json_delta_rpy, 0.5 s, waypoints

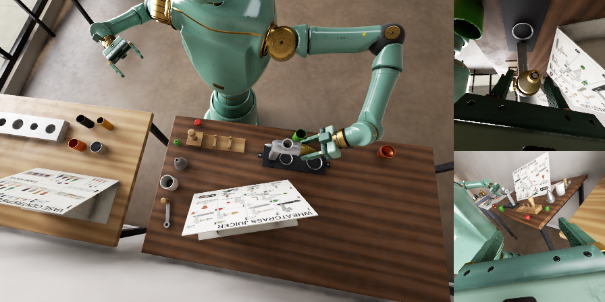R 279 -364 178, 37 91 -18, 89 -41 -21, 110. L 343 467 158, 36 -64 -68, 93 26 25, 60. Base. Camera 668 334 949, -24 -17 -96, -42 91 -5

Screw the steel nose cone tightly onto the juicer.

{"right": {"position": {"x": 0.2, "y": -0.1, "z": -0.2}}, "left": {"position": {"x": -11.0, "y": 18.2, "z": 25.9}, "rotation": {"roll": 1.3, "pitch": -0.1, "yaw": -1.5}}}
